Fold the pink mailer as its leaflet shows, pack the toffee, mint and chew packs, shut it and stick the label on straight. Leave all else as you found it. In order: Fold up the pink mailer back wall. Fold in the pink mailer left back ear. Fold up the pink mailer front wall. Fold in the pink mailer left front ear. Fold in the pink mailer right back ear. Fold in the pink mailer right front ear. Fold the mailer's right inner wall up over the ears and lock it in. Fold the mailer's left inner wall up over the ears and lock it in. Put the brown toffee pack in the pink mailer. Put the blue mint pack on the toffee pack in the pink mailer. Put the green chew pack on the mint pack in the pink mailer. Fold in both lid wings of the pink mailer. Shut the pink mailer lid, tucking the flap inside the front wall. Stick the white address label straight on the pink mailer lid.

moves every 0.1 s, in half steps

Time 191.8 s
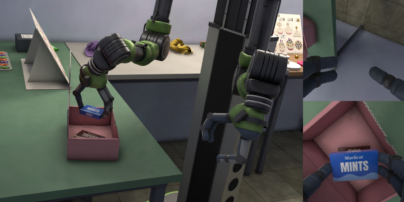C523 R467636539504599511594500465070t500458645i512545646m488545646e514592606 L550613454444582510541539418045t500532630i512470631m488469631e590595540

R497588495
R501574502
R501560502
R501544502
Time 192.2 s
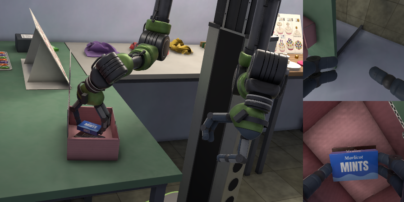C523 R467649538504599510594500465070t500458645i512545646m488545646e514592606 L550613454443582510541539417045t500532630i512470631m488469631e590595540

R501530502
R499518503
hold
hold
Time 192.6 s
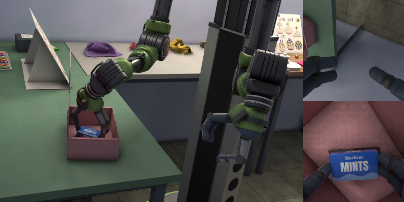C523 R467653537504599510594500465070t500458645i512545646m488545646e514592606 L550613454443582510541539418045t500532630i512470631m488469631e590595540

hold
R501498502
hold
Rt500511499i500491500m500491500
Rt500504500i500497500m500497500
Rt500499500i500501500m500501500
Rt500498500i500502500m500502500
Rt500497500i500503500m500503500
Rt500496500i500504500m500504500
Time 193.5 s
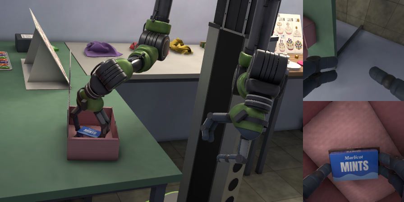C523 R467654538503599510594500465074t500456645i512547647m488547647e514592606 L550613454443582510541539418045t500532630i512470631m488469631e590595540

Rt500486500i500511500m500511500
Rt500486500
Rt500490500
Ri500502500
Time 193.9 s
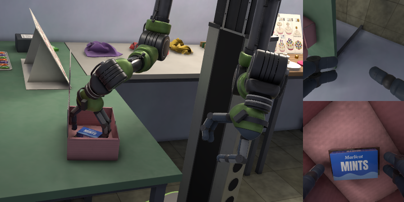C523 R467654538503599510594500465098t500442645i512557647m488557647e514592606 L550613454443582510541539418045t500532630i512470631m488469631e590595540

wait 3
R501496502
R501488502
R501468502
R501444502
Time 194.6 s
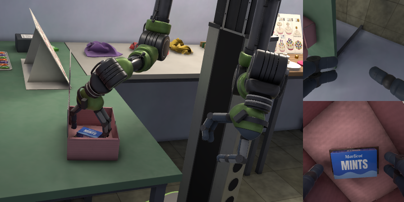C523 R467652537503599510594500465100t500441645i512558647m488558647e514592606 L550613454443582510541539418045t500532630i512470631m488469631e590595540

R501418502
R501400502
R501396502
R503404510502500499500
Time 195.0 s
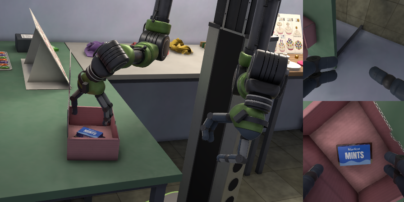C523 R467637537503600509594500465100t500441645i512558647m488558647e514592606 L550613454443582510541539418045t500532630i512470631m488469631e590595540

R519430544507498501500
R539456586514494504500
R557474619518488508500
R561478640523482513500
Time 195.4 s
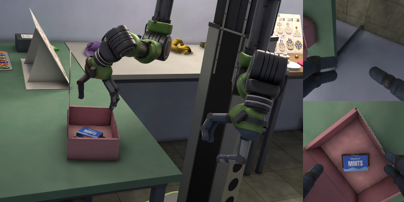C523 R472628548501599515595504468100t500441645i512558647m488558647e517594613 L550613454443582510541539418045t500532630i512470631m488469631e590595540

R549468646523482517500
R532456649522484520500
R511442644519492522500
R494430642519498522500
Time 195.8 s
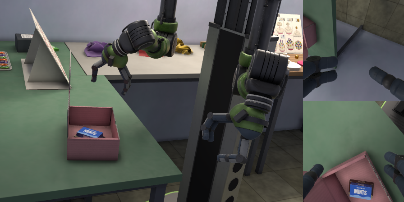C523 R478621572488596526596518478100t500441645i512558647m488558647e524595634 L550613454443582510541539418045t500532630i512470631m488469631e590595540

R483422638519506524500
R478420637521512523500
R476420638524520523500
R473424637526528523500
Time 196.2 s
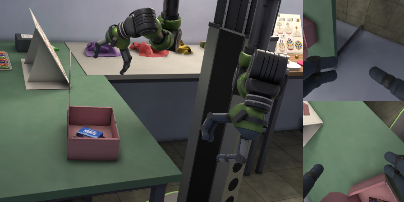C523 R474608595478590537592532476100t500441645i512558647m488558647e530593647 L550613454443582510541539417045t500532630i512470631m488469631e590595540

R470428639529540521500
R464434640533552519500
R459438640536564517500
R457442641540568515500
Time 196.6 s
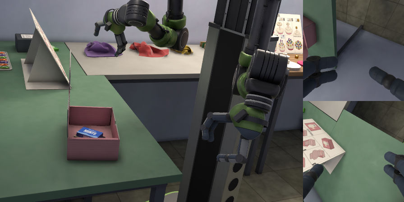C523 R469596619481580556579547460100t500441645i512558647m488558647e536592648 L550613454443582510541539417045t500532630i512470631m488469631e590595540

R457446641544562510500
R457446643550554505500
R457446643555546498500
R455446644558542489500
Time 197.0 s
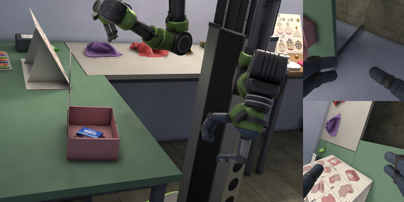C523 R462587642501562578562561450100t500441645i512558647m488558647e537593637 L550613454443582510541539417045t500532630i512470631m488469631e590595540

R453446645556540481500
R454448643553538476500
R460454628545532474500
R465462609535526477500
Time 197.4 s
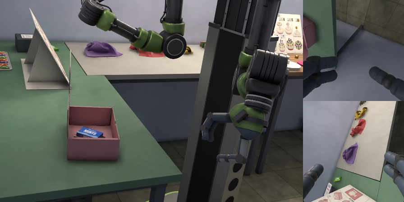C523 R455578665527535590559567456100t500441645i512558647m488558647e531595629 L550613454443582510541539417045t500532630i512470631m488469631e590595540

R475472584525518480500
R482480560518512486500
R489488535
R495494516504502495500
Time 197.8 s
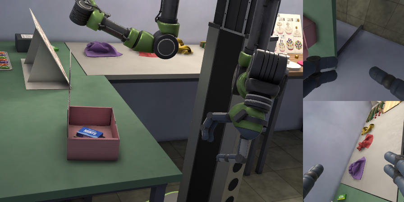C523 R452574676537523590561567458100t500441645i512558647m488558647e525595627 L550613454443582510541539417045t500532630i512470631m488469631e590595540

hold
hold
hold
hold
B498495498
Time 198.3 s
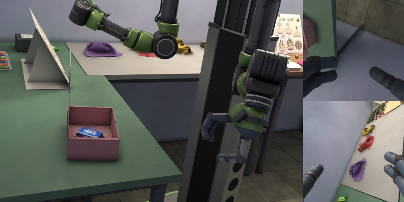C523 R452573677538521590562566458100t500441645i512558647m488558647e525595627 L550613454443582510541539417045t500532630i512470631m488469631e590595540

B495486495
B491475491
B487466486
B484458483
